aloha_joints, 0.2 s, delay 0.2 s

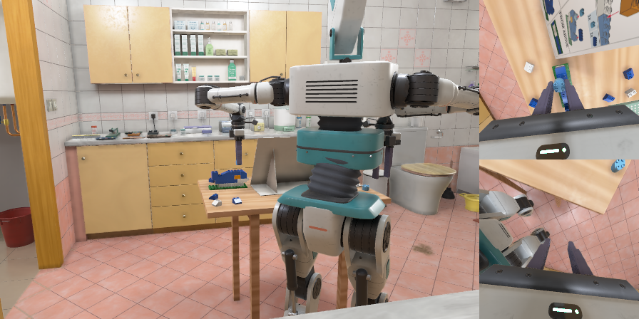R joints 82 33 -99 137 -105 86 49, 259 -101 146, 0 0 -100, 83 -56 0, 46. L joints 97 109 -110 104 85 -77 -54, 262 580 131, 1 0 -100, -76 -65 0, 29. Torso joints 388. Base. Camera -1138 -384 475, 81 55 -19, 56 -83 -1
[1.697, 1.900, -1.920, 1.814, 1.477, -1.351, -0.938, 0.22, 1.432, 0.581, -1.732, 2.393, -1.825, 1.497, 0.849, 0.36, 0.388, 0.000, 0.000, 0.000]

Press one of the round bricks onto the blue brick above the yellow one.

[1.651, 1.944, -1.908, 1.843, 1.470, -1.323, -0.878, 0.00, 1.437, 0.581, -1.727, 2.397, -1.818, 1.500, 0.851, 0.36, 0.385, 0.000, 0.000, 0.000]
